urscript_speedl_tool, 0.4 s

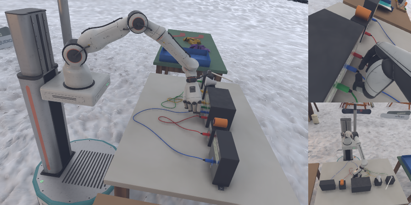R 333 678 1060, 29 95 7, -14 12 -98, 3, tips 24 48 155, 25 85 156, 9 61 100, -14 58 87, -30 55 80. Base. Camera 716, 4 51 86, 100 -8 0

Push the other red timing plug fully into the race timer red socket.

speedl(in_tool([0.000, 0.000, 0.000, 0.00, 0.00, 0.00]), a=5)
rq_move(236)
set_thumb([0.001, 0.001, -0.003])
set_index([0.000, 0.000, 0.000])
set_middle([0.000, 0.003, 0.006])
set_ring([0.000, 0.000, 0.009])
set_little([-0.002, 0.003, 0.006])
set_base([-0.001, 0.000, 0.001])
